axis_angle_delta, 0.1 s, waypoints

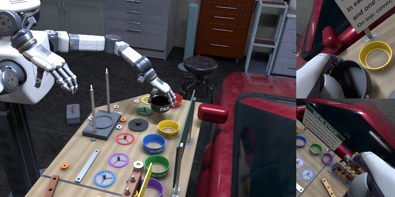R 387 -405 469, 0 0 -100, 100 0 0, 96, tips 15 -12 123, 21 106 124, 4 106 125, -13 107 122, -28 104 102. L 680 116 106, 1 0 -100, -99 12 -1, 96, tips 16 14 122, 22 -108 123, 3 -101 125, -13 -95 121, -28 -96 107. Base. Camera 766 -1144 917, -10 84 -53, 99 14 3

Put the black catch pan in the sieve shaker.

right position: 0.0 0.0 0.0
left position: -4.3 -2.0 2.8; rotation: 0.15 0.33 -0.93 1.2; gripper: 8.9; thumb: -0.2 -1.1 0.3; index: -0.1 1.6 0.4; middle: 0.0 0.7 0.0; ring: 0.0 0.3 0.0; little: -0.1 0.0 0.0
base: 0.0 -0.1 0.0
